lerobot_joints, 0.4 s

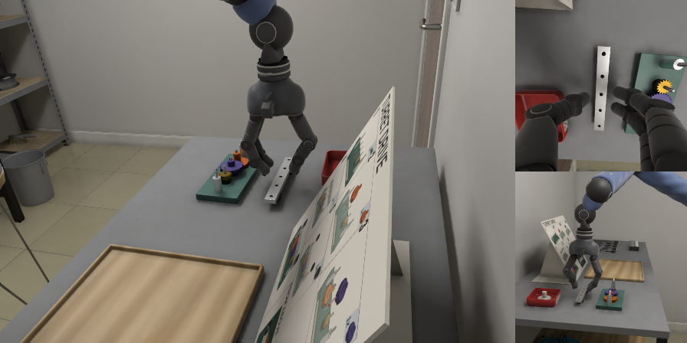R joints 120 14 -124 89 -65 29 1, 837 -33 875, 0 -1 -100, -95 32 0, 36, tips 0 -30 176, 15 28 178, -15 28 178. Torso joints 504. Base. Camera 795 -805 1282, -1 88 -48, 100 -4 -8
{"j1.pos": 120.0, "j2.pos": 14.5, "j3.pos": -124.0, "j4.pos": 89.5, "j5.pos": -65.1, "j6.pos": 28.7, "j7.pos": 1.4, "grip.pos": 23, "thumb_x.pos": 0.0, "thumb_y.pos": -29.9, "thumb_z.pos": 176.5, "index_x.pos": 15.2, "index_y.pos": 27.9, "index_z.pos": 177.7, "middle_x.pos": -15.2, "middle_y.pos": 28.5, "middle_z.pos": 177.7, "t1.pos": 503.8, "forward.pos": 0.0, "left.pos": 0.0, "turn_left.pos": 0.0}

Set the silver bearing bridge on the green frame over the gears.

{"j1.pos": 118.2, "j2.pos": 14.6, "j3.pos": -124.1, "j4.pos": 89.9, "j5.pos": -64.2, "j6.pos": 26.7, "j7.pos": 2.1, "grip.pos": 21, "thumb_x.pos": 0.0, "thumb_y.pos": -25.9, "thumb_z.pos": 176.5, "index_x.pos": 15.2, "index_y.pos": 24.9, "index_z.pos": 177.7, "middle_x.pos": -15.2, "middle_y.pos": 25.5, "middle_z.pos": 177.7, "t1.pos": 503.8, "forward.pos": 0.0, "left.pos": 0.0, "turn_left.pos": 0.0}
